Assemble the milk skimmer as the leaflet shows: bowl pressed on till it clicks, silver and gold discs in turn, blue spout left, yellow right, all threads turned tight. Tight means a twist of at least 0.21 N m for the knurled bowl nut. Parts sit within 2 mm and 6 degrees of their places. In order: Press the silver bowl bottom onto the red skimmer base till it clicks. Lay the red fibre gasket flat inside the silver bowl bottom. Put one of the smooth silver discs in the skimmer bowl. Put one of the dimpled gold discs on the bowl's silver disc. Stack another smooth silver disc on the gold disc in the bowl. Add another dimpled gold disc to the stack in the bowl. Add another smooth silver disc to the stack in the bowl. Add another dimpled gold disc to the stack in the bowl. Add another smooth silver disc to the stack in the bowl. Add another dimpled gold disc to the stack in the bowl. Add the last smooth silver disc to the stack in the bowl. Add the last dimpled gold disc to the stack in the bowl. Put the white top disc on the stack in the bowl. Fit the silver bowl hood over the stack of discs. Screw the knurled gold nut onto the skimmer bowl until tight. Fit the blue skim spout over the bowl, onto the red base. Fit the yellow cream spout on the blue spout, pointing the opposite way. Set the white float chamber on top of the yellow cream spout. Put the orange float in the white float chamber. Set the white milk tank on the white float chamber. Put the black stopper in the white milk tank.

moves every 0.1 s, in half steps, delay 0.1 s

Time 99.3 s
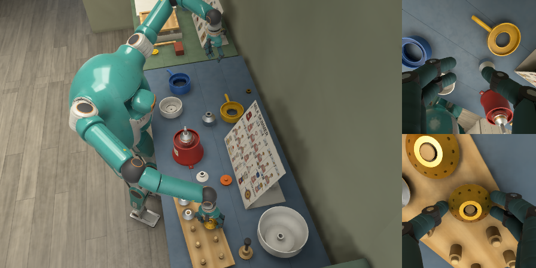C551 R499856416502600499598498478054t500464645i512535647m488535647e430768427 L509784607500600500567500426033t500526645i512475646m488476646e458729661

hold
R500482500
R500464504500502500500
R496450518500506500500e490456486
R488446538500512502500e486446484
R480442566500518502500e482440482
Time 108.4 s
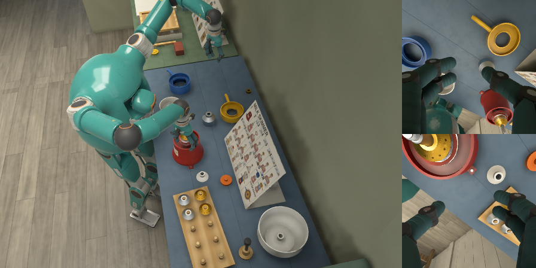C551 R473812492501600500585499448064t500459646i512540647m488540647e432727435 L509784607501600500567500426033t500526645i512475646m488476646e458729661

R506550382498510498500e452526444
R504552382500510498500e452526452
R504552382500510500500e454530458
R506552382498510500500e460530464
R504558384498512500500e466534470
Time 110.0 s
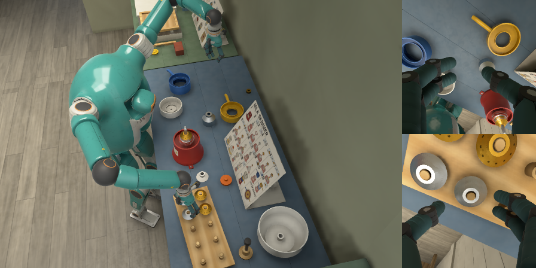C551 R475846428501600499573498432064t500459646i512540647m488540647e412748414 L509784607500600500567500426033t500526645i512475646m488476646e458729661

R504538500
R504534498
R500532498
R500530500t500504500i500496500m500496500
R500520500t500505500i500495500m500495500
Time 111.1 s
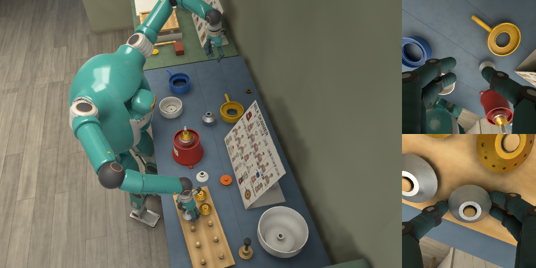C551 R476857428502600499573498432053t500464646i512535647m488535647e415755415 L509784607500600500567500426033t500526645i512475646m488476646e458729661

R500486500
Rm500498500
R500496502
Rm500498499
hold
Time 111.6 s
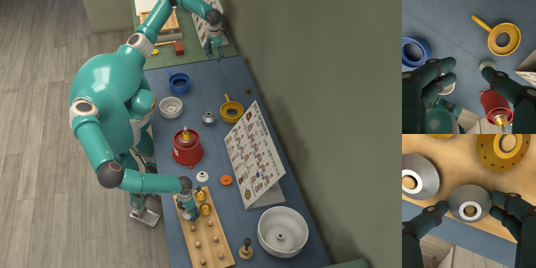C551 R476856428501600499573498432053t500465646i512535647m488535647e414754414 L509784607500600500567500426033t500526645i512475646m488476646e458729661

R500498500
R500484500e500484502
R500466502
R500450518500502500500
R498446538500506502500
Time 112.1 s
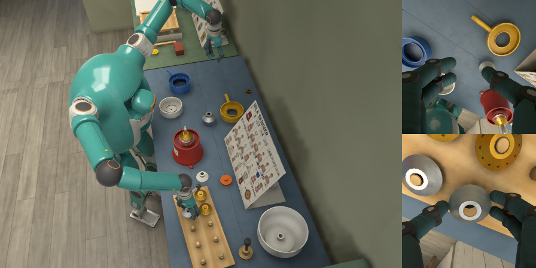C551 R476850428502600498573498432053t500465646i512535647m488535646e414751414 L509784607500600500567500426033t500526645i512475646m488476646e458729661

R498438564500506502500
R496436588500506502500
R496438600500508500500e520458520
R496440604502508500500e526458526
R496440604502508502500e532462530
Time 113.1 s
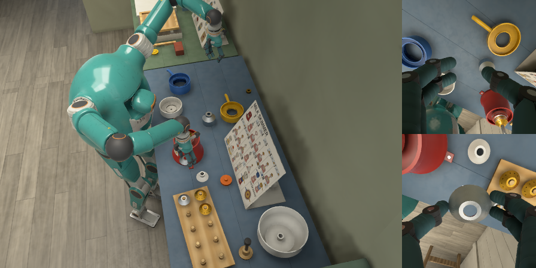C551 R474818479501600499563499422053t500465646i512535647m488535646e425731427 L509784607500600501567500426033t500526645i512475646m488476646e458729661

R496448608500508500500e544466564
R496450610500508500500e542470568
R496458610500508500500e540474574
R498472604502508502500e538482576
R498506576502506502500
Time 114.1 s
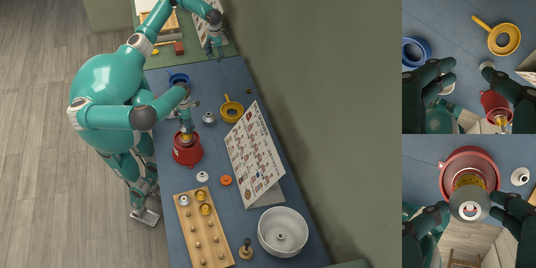C551 R473813518500600500554500416053t500465646i512535647m488535646e444725454 L509784607500600500567500426033t500526645i512475646m488476646e458729661

hold
hold
R500508500
R500518500
R500522500
R500522500
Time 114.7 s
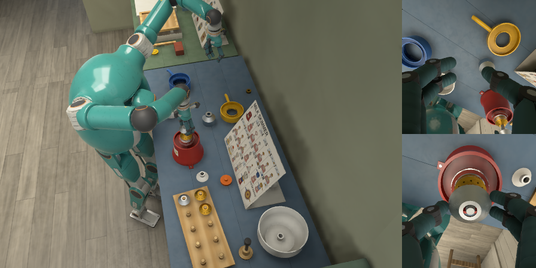C551 R473815518500600500554500416053t500465646i512535647m488535646e444727454 L509784607500600500567500426033t500526645i512475646m488476646e458729661

R500524498
R500528498
R500532500
R500532500m500499500
R500520500t500501500
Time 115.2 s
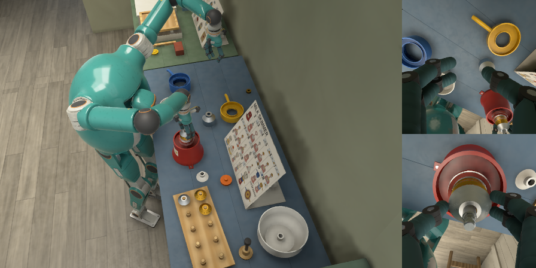C551 R473822517500600500554500416053t500465646i512535647m488535646e446731455 L509784607500600500567500426033t500526645i512475646m488476646e458729661

R500508500t500499500i500501500m500501500
Rt500498500i500503500m500502500
Rt500496500i500504500m500504500
Rt500495500i500504500m500504500
hold
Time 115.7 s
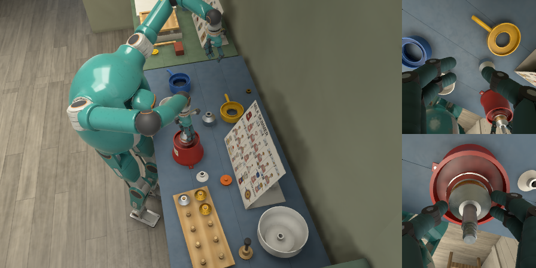C551 R473825517500600500554500416057t500463646i512537647m488536646e447733455 L509784607500600500567500426033t500526645i512475646m488476646e458729661

R500496500i500502500m500502500
R498478498500498500500e494480500
R494460492500494500500
R488454462500486500500
R484464428500478500500
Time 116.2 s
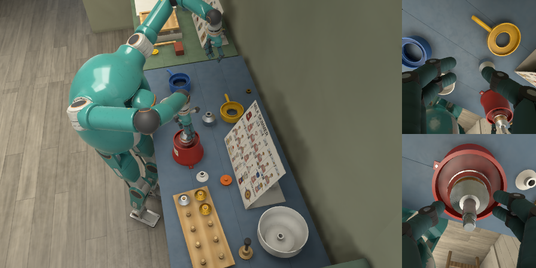C551 R472821517500600500556500417063t500459646i512539647m488539646e445729454 L509784607500600500567500426033t500526645i512475646m488476646e458729661

R490488400500474500500
R500514384500474500500
R512532378500474500500e448520422
R518536380500472500500e450522436
R524538384500472500500
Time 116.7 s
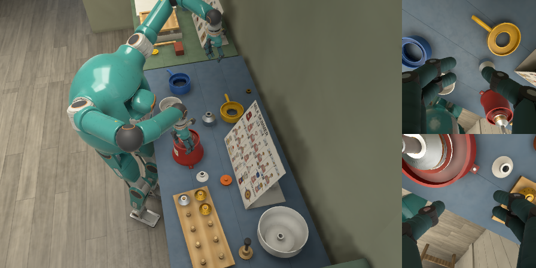C551 R471820490501600500573500432063t500459646i512539647m488539646e432730434 L509784607500600500567500426033t500526645i512475646m488476646e458729661

R530540384498472498500
R534546384498472498500
R538544388500472498500
R544544390500472498500
R548544394498472498500e500538492
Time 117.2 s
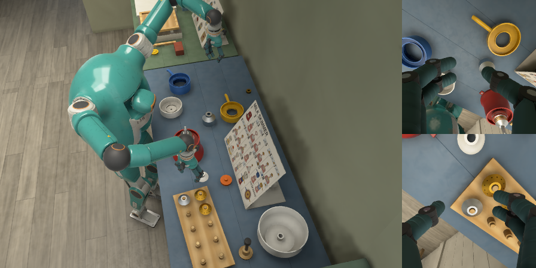C551 R479831458501600500588499453063t500459646i512539647m488539646e422739421 L509784607500600500567500426033t500526645i512475646m488476646e458729661

R552546406498472500500e514540502
R554546422498474498500e524546510
R546546448500480498500
R534536472500486498500
R516524490
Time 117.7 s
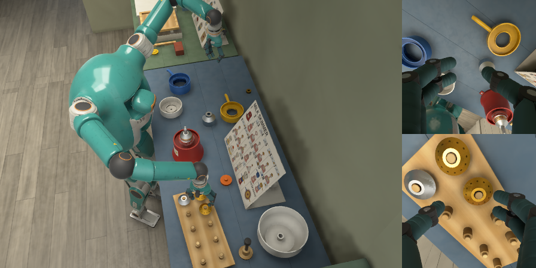C551 R492843435501600500597499474063t500459646i512539647m488539646e425751422 L509784607500600500567500426033t500526645i512475646m488476646e458729661

R506506500498498498500
hold
hold
R500516498
R502532498
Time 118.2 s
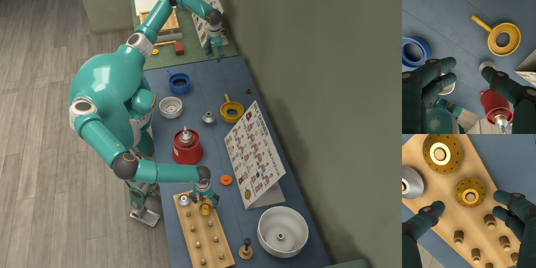C551 R494846434502600499597498477063t500459646i512539647m488539646e426754423 L509784607500600500567500426033t500526645i512475646m488476646e458729661

R502538500
R502534498
R500534498
R502530500t500504500i500496500m500496500
R500518500t500505500i500495500m500495500
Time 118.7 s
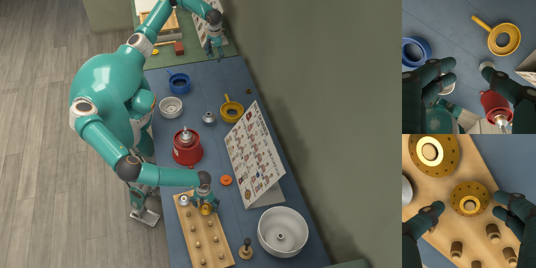C551 R494855433502600500597498477063t500459646i512539647m488539646e428760424 L509784607500600500567500426033t500526645i512475646m488476646e458729661

R500508500t500505500i500495500m500495500
Rt500501500i500499500m500499500
Rt500502500i500499500m500499500
Ri500499500m500499500
R500498500
R500492500i500498500
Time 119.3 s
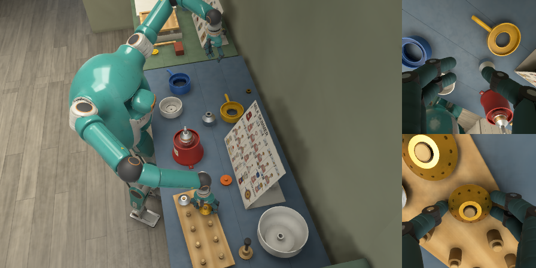C551 R494858433502600499597498477054t500464646i512535647m488535647e428762425 L509784607500600500567500426033t500526645i512475646m488476646e458729661

R500486500t500502499
R500488500
Rm500498500
hold
hold
R500482500e500482500
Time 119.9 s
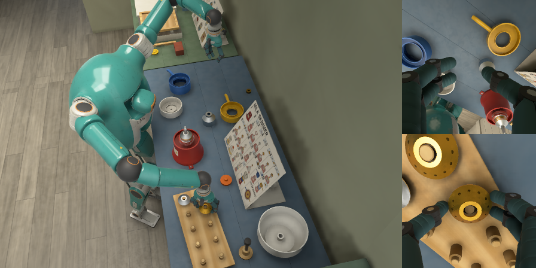C551 R494856433502600499597498477053t500464645i512535647m488535647e428761425 L509784607500600500567500426033t500526645i512475646m488476646e458729661

R500464500m500499500
R498444506500506500500
R492438520500514502500
R488426544500520502500
R482424572502522502500e494438500
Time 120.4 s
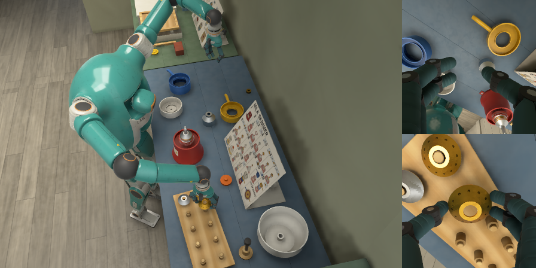C551 R494845435502600499596498473053t500464645i512534647m488535647e426753423 L509784607500600500567500426033t500526645i512475646m488476646e458729661

R476428590500524500500
R472436600500524502500
R472440602500524502500
R472444604502526502500
R472446606502526502500e518454534
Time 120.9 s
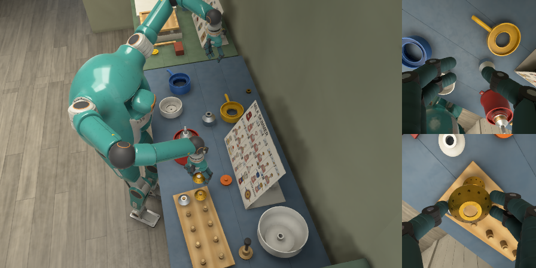C551 R488826459501600499588498452053t500464645i512534647m488535647e427738425 L509784607500600500567500426033t500526645i512475646m488476646e458729661

R472446606500526502500
R472448606500526502500
R470452608500526502500
R470452608500524500500
R470456608500524502500e528458562
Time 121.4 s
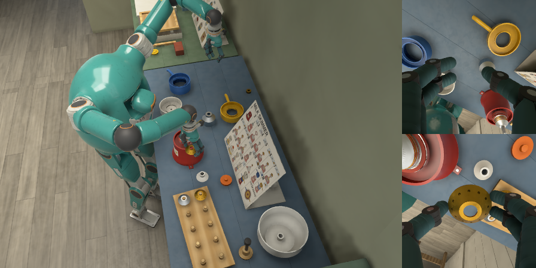C551 R480812488501600499574499432053t500464645i512534647m488535647e433727436 L509784607500600501567500426033t500526645i512475646m488476646e458729661

R472466608502526502500e530464570
R474480604502524500500
R480510574500520500500
R488540542500516502500
R496546518502510502500
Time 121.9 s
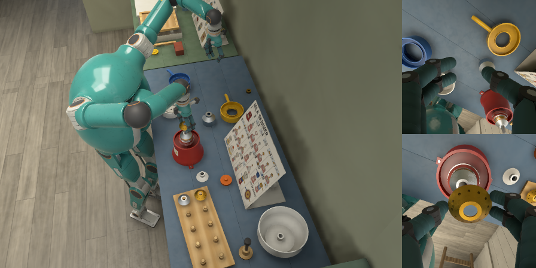C551 R473806515500600499558499418053t500464645i512534647m488535647e440719454 L509784608500600500567500426033t500526645i512475646m488476646e458729661

R500536506
R500520500
hold
R500502500500500498500
hold
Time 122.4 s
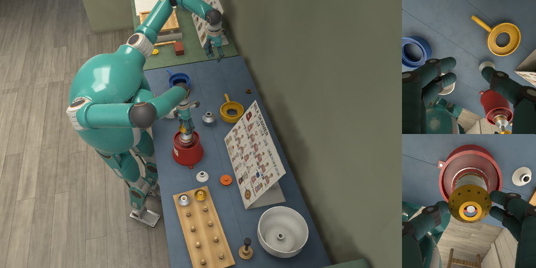C551 R473814518499600500554500416053t500464645i512534647m488535647e443723456 L509784607500600500567500426033t500526645i512475646m488476646e458729661

R500500500
R500500498
R500510498
R500522498
R500528500
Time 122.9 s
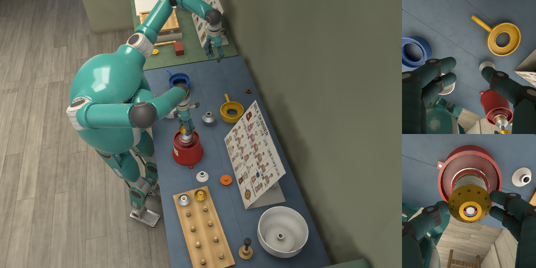C551 R473815518500600500554500416053t500464645i512534647m488535647e444724456 L509784607500600500567500426033t500526645i512475646m488476646e458729661

R502528500
R500534500
R500538500t500501500e510516510
R500526500i500499500
R500510500500500500500t500499500i500501500m500501500
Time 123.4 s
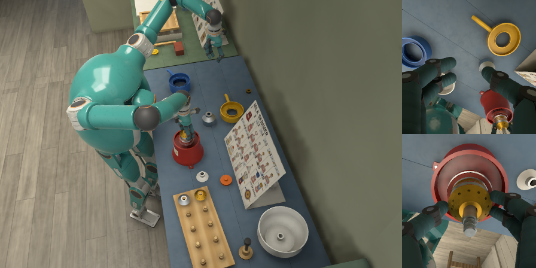C551 R473824517500600500554500416053t500464645i512534647m488535647e446728457 L509784607500600500567500426033t500526645i512475646m488476646e458729661

Rt500498500i500503500m500503500
Rt500496500i500504500m500504500
Rt500496500i500504500m500504500
Ri500503500
hold
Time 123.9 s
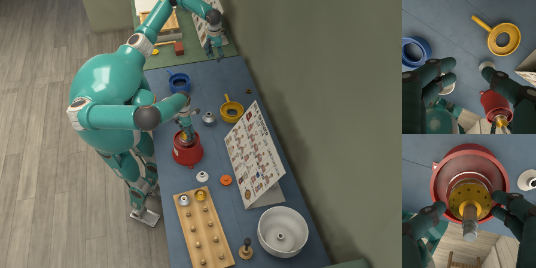C551 R473825517500600500554500416061t500460645i512539647m488539647e446729457 L509784607500600500567500426033t500526645i512475646m488476646e458729661

R500496500t500499500m500501500
R496482498i500501500
R490468490500498500500
R474472462500496500500
R460488432500492500500
R458512406500490500500e452494422
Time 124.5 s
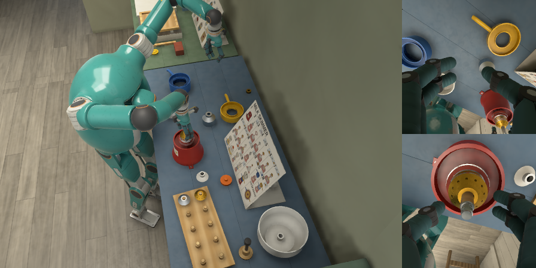C551 R470820514500600500555500417063t500459645i512539647m488539647e443725453 L509784608500600500567500426033t500526645i512475646m488476646e458729661

R468530392500490500500e448506418
R478536386500490500500e444514418
R486540384500490500500e442522422
R494540384498490500500e442524430
R500542386498488500500e444526440
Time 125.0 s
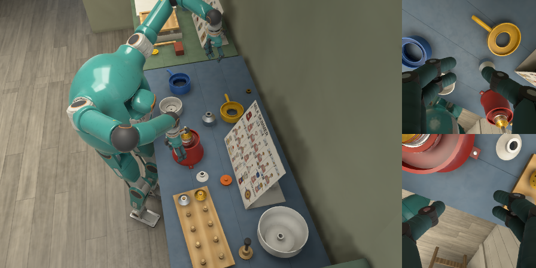C551 R462826488501600500562500422063t500459645i512540647m488539647e428727431 L509784607500600500567500426033t500526645i512475646m488476646e458729661

R508544386500488500500e450528450
R516544388500490500500
R524546400498492500500
R530544414498492498500
R528542442498492498500
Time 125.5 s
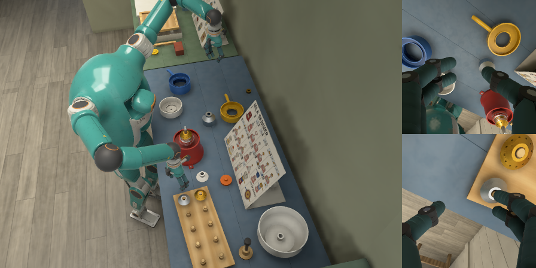C551 R465839454500600499570499429063t500459645i512540647m488539647e416735419 L509784607500600500567500426033t500526645i512475646m488476646e458729661

R524536468
R514522488
R506508498500498500500
hold
hold
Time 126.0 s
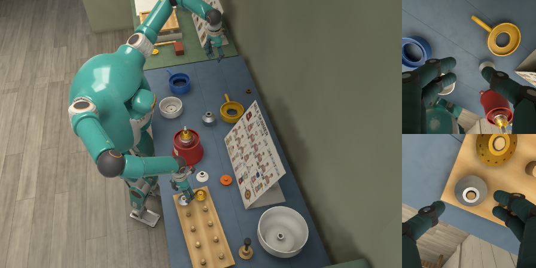C551 R470846446501600499573499432063t500459645i512540647m488539647e417741418 L509784607500600500567500426033t500526645i512475646m488476646e458729661

R500516500
R502530498
R504536498e514518506
R504534500e514516508
R500532500e512518506
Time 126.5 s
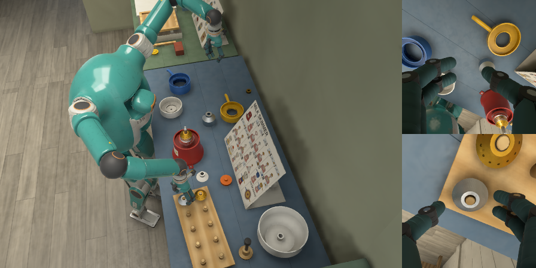C551 R470851445501600499573499432063t500459645i512540647m488539647e419744418 L509784607500600500567500426033t500526645i512475646m488476646e458729661

R500530500t500504500i500496500m500496500
R500520500t500505500i500495500m500495500
Rt500505500i500495500m500495500
R502500500500500498500t500501500i500499500m500499500
R500500500t500501500i500499500m500499500
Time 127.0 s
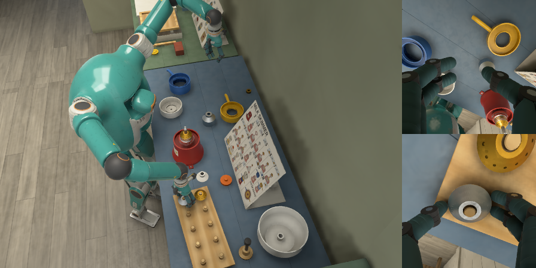C551 R470858446501600499573499432055t500463645i512536647m488536647e421748419 L509784607500600500567500426033t500526645i512475646m488476646e458729661

Rt500501500i500499500m500499500
hold
R500492500
R500486500
R500488500m500499500
